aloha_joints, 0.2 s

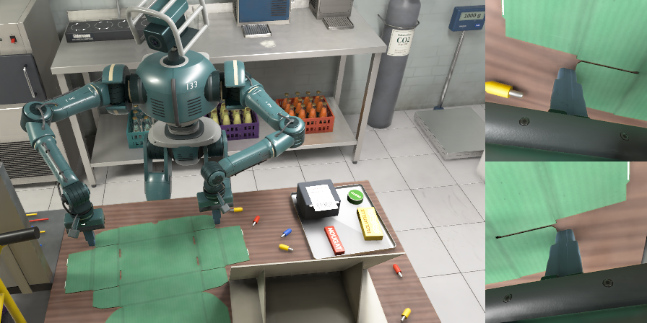R joints 104 41 -124 83 104 -67 28, 529 -271 12, 1 0 -100, 15 -99 0, 0. L joints 85 34 -95 98 -95 84 -107, 462 130 12, -1 2 -100, 15 -99 -2, 0. Torso joints 368. Base. Camera 1497 157 1132, -77 4 -64, 6 100 0
[1.484, 0.592, -1.654, 1.710, -1.664, 1.471, -1.863, 0.00, 1.814, 0.712, -2.162, 1.447, 1.816, -1.172, 0.487, 0.00, 0.368, 0.000, 0.000, 0.000]

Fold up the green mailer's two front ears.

[1.494, 0.612, -1.646, 1.758, -1.655, 1.474, -1.871, 0.01, 1.854, 0.766, -2.169, 1.569, 1.793, -1.170, 0.578, 0.00, 0.368, 0.000, 0.000, 0.000]
